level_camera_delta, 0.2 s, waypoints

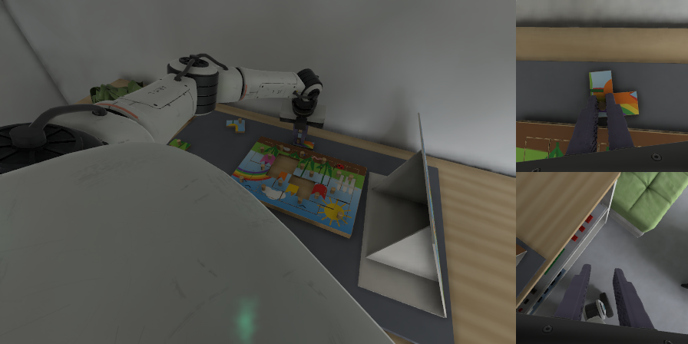R 393 266 -135, 25 97 3, 10 0 -100, 34. L 144 535 661, 9 93 34, 97 0 -24, 12. Base. Head 55 47. Camera 571, 0 73 68, 100 0 0

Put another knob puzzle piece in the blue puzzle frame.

L500484501500501500488 B500500500
